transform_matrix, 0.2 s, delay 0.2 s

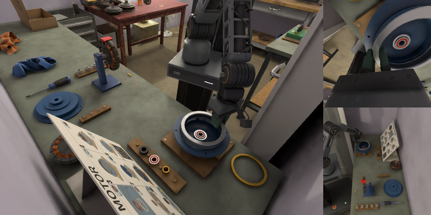R 462 225 97, 0 0 -100, 80 -59 0, 15. Base. Camera 943 213 547, -67 -29 -68, -44 89 5
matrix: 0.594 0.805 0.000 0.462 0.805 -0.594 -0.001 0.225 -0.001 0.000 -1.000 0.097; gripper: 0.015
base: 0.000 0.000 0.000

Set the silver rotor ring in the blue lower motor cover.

matrix: 0.595 0.804 0.012 0.462 0.804 -0.595 -0.008 0.225 0.000 0.015 -1.000 0.085; gripper: 0.000
